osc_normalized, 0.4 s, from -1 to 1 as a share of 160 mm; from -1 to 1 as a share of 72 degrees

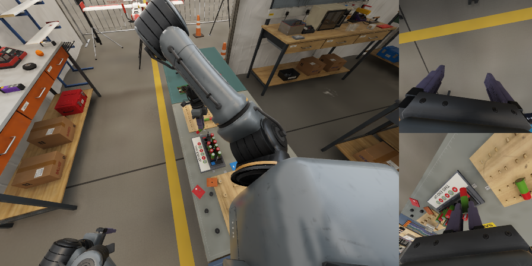R 194 -543 107, -19 31 -93, -20 -94 -27, 17. L 534 30 20, 0 0 -100, 0 100 0, 94. Base. Head -85 55. Camera 166 -72 715, 5 -57 -82, -100 -8 0

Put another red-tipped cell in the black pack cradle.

[-0.041, 0.162, 0.072, -0.017, 0.207, -0.062, 1.00, 0.000, 0.000, 0.000, 0.000, 0.000, 0.000, -1.00, 0.000, 0.000, 0.000, 0.000, 0.000]
